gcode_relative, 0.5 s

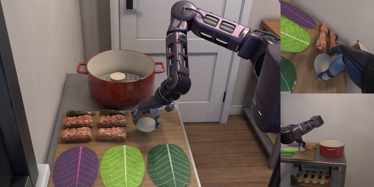R 459 -82 63, 0 0 -100, 97 -25 0, 65, tips 13 0 105, 20 76 105, 6 78 105, -8 34 48, -18 34 44. Base. Camera 449 800 763, 3 -84 -55, -100 -5 2

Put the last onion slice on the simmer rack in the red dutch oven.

G91 G1 X33.2 Y-53.4 Z84.1 A0.3 B0.2 C-6.7 S50.5
